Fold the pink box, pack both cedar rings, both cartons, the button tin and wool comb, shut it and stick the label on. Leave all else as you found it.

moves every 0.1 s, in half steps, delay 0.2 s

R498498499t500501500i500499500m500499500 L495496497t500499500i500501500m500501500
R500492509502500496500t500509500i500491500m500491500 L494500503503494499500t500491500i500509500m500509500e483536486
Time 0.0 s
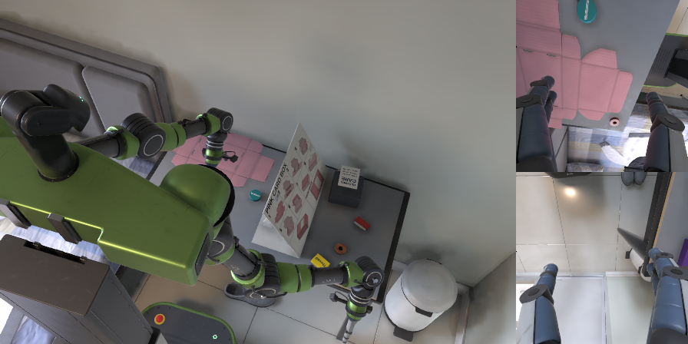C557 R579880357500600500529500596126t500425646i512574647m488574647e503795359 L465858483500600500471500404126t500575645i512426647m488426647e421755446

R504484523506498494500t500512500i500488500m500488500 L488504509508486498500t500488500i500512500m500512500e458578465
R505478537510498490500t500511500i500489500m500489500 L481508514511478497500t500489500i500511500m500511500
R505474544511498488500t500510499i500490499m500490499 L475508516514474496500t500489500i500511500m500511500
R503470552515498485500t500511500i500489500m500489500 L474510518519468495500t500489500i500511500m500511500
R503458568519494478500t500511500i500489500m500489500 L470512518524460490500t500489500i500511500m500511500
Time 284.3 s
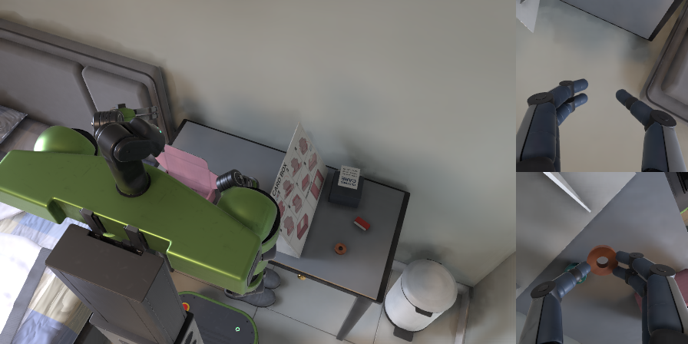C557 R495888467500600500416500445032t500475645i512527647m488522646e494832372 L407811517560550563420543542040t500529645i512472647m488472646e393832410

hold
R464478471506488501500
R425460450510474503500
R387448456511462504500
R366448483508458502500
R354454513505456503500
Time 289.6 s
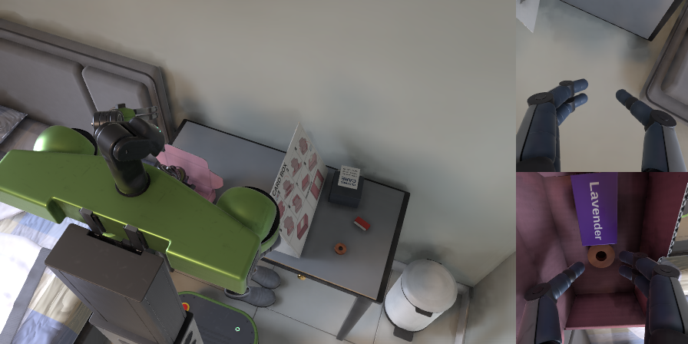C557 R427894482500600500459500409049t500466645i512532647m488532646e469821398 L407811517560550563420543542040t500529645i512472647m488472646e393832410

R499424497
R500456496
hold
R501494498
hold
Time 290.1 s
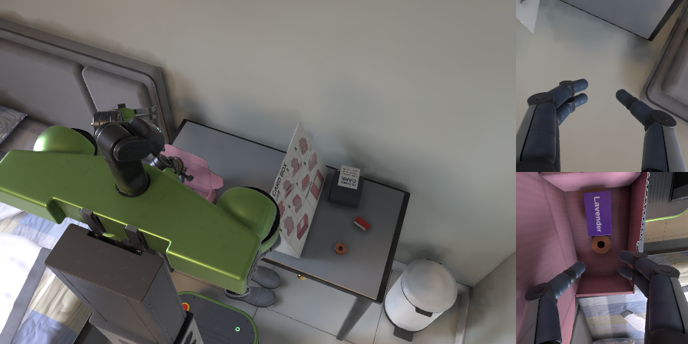C557 R427879482500600500459500409048t500467645i512532647m488532646e471822396 L407811517560550563420543542040t500529645i512472647m488472646e393832410

hold
R492450507506502506500t500492500i500508500m500509500
R480402516511504513500t500487500i500513500m500513500
R468362526518506521500
R460350531520506525500t500493500m500507500
R457346533523506529500t500496500
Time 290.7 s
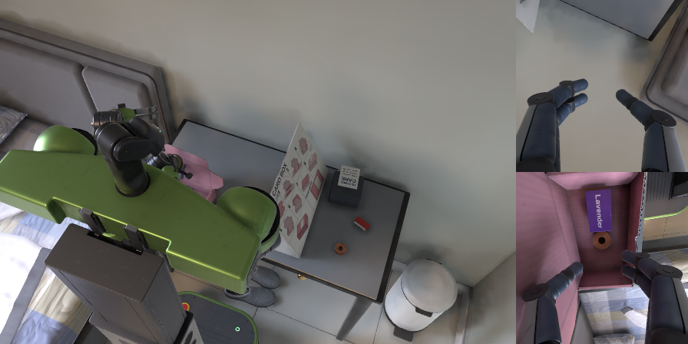C557 R425873483497600502458501409060t500460646i512538647m488538646e470822396 L407811517560550563420543542040t500529645i512472647m488472646e393832410

R458344531522506530500t500498500
R463342525523508533500t500499500
R471342516523508538500t500501500
R475340509522510542500
R480338503521510544500
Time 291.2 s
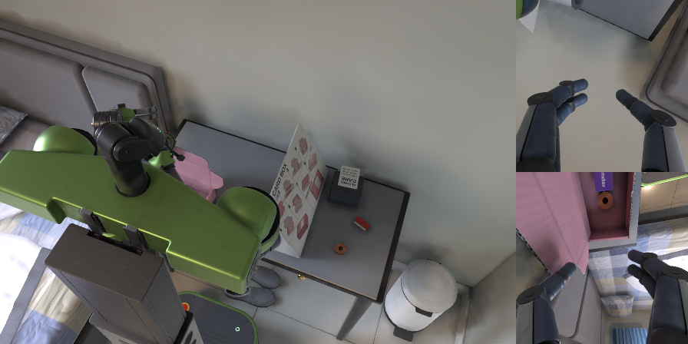C557 R416843490479596517453506412074t500453645i512545647m488545646e468820399 L407811517560550563420543542040t500529645i512472647m488472646e393832410

R485338498521510546500
R491338495520510550500
R498338495519510552500
R506338494520512555500
R513338498520512555500
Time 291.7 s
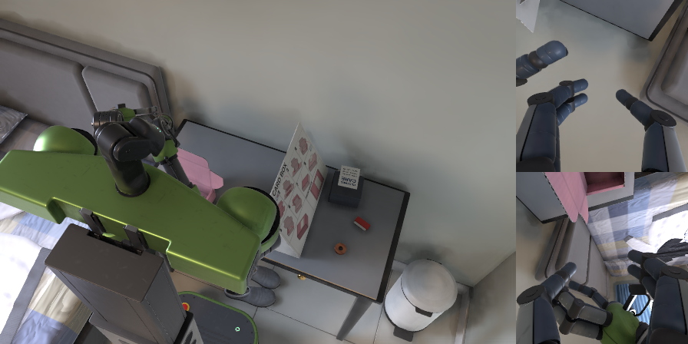C557 R412811492453582533446503416074t500454646i512545647m488545646e467818402 L407811517560550563420543542040t500529645i512472647m488472646e393832410

R518338501520512555500
R526338503519510552500
R529342505519510552500
R536342506521510548500
R540344506521510548500
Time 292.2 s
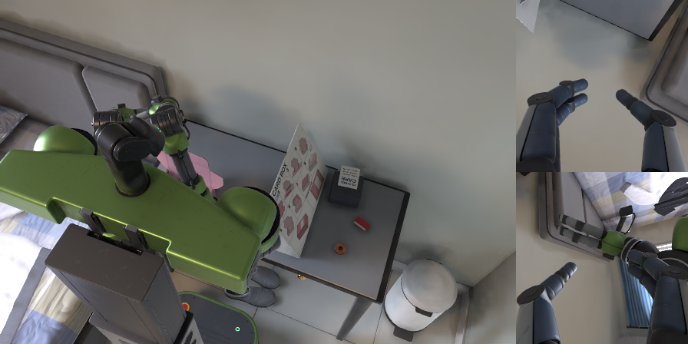C557 R413781492433557547440494420074t500454646i512545647m488545646e468815408 L407811517560550563420543542040t500529645i512472647m488472646e393832410

R547344506521510544500
R552346501522508542500
R555346500523508540500
R556348499523508540500
R561350493524508539500
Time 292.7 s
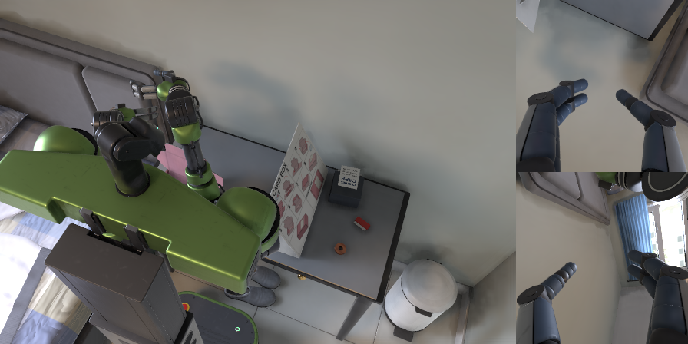C557 R421746495422523558438484423074t500454646i512545647m488545646e469809417 L407811517560550563420543542040t500529645i512472647m488472646e393832410

R567354487524508539500
R571354482525508537500
R573356479525508537500
R577356476525508534500
R579360473525508534500
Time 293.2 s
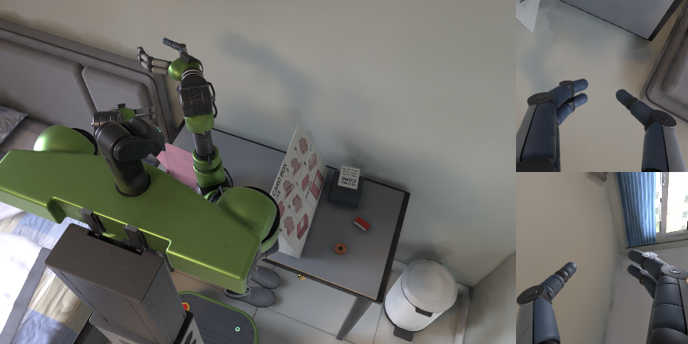C557 R431719495423495564438480424074t500454646i512545647m488545646e471800428 L407811517560550563420543542040t500529645i512472647m488472646e393832410

R582364468526508532500
R586368461527508533500
R588368457527506533500
R586376456526506532500
R564410467519504524500
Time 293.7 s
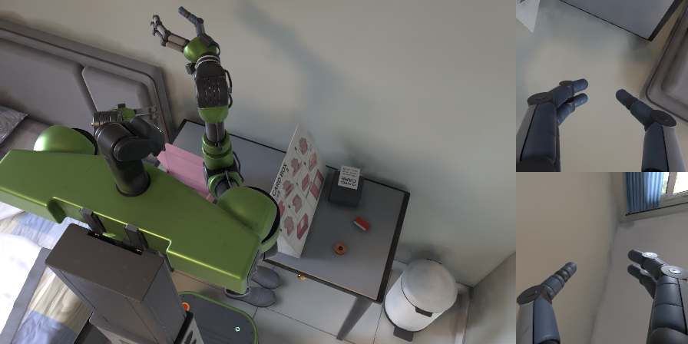C557 R447690490431467564439478424074t500454646i512545647m488545646e476789438 L407811517560550563420543542040t500529645i512472647m488472646e393832410

R537450479
hold
hold
hold
hold
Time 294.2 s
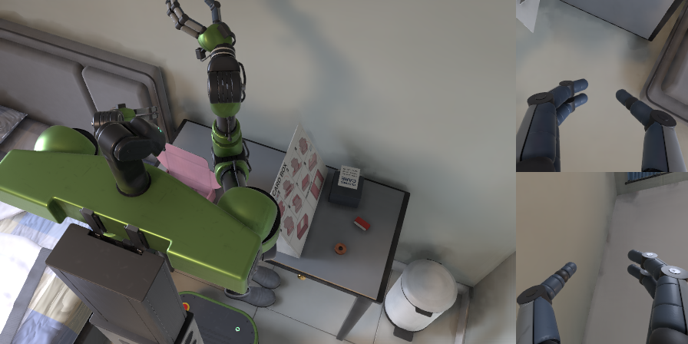C557 R460671484440447561440478423074t500454646i512545647m488545646e481781444 L407811517560550563420543542040t500529645i512472647m488472646e393832410

hold
hold
R503500495
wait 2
R533464477509502509500
R565428461517504519500
R593400444524506527500
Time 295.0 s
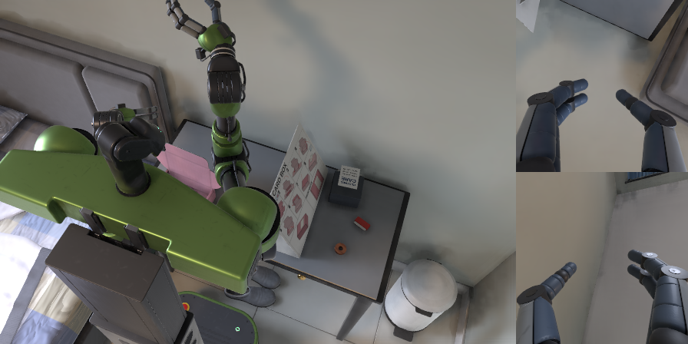C557 R460670484441447561440478423074t500454646i512545647m488545646e482782444 L407811517560550563420543542040t500529645i512472647m488472646e393832410

R603392438526506532500
R608394436527504533500
R611398436526504535500
R614404435526504535500
R619410433526504535500
